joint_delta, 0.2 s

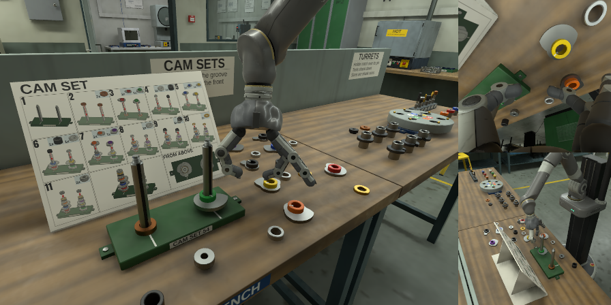R joints -8 31 1 108 -1 57 124, 532 128 63, -15 17 -97, -77 -64 1, 45, tips 0 -35 158, 30 124 157, 0 33 160, -30 124 158. Torso joints 769. Camera 206 516 362, 65 -63 -43, -68 -73 3

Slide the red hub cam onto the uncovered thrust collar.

R495454491567421417489500t500500500i500500500m500500500r500501499 T499
